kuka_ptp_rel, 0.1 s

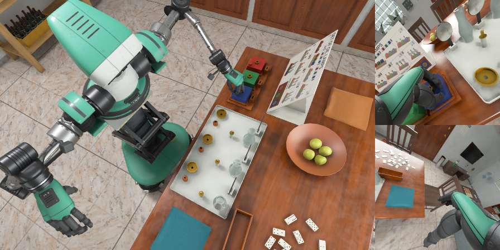R joints 106 82 -39 110 -99 115 -142, 397 -417 435, 0 0 -100, 94 -34 0, 96, tips 15 -12 123, 21 106 124, 4 106 125, -13 107 122, -28 104 102. L joints 82 108 -89 131 53 -41 48, 422 406 78, 6 1 -100, -99 -11 -6, 9, tips 15 -34 124, 24 -57 126, 6 -60 125, -10 -43 56, -22 -41 51. Torso joints 182. Base. Camera 755 -260 1092, -36 31 -88, 78 62 -10

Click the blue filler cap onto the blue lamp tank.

R: PTP_REL {A1 0.03, A2 -0.21, A3 -0.04, A4 -0.04, A5 -0.13, A6 0.10, A7 0.06}
L: PTP_REL {A1 -0.21, A2 -0.32, A3 -0.42, A4 -0.35, A5 -0.65, A6 0.41, A7 0.43}
L: GRIP(0.0)
